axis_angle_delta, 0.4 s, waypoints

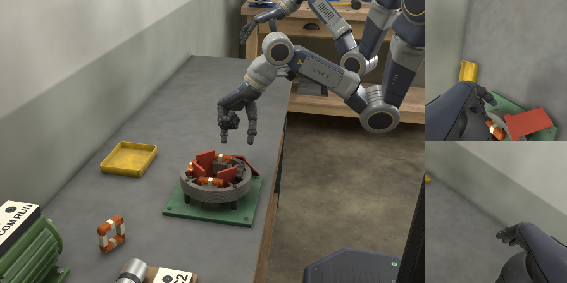R 487 -315 1001, 13 19 -97, 98 14 16, 96, tips 15 -12 123, 21 106 124, 4 106 125, -13 107 122, -28 104 102. L 464 226 908, -5 49 -87, -86 43 29, 43, tips 15 -7 125, 15 -87 126, 6 -44 74, -10 -40 66, -21 -39 59. Base. Camera 307 1178 1394, 20 -87 -46, -97 -23 1

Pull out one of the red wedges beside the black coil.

right position: 0.0 0.0 0.0; rotation: -0.57 -0.82 -0.01 0.1
left position: -0.1 0.7 -1.1; rotation: -0.35 0.44 -0.83 1.7; gripper: 4.3; thumb: 0.0 0.0 0.0; index: 0.0 0.0 0.0; middle: 0.0 0.0 -0.1; ring: 0.0 0.0 0.0; little: 0.0 0.0 0.0
base: 0.0 0.0 0.0
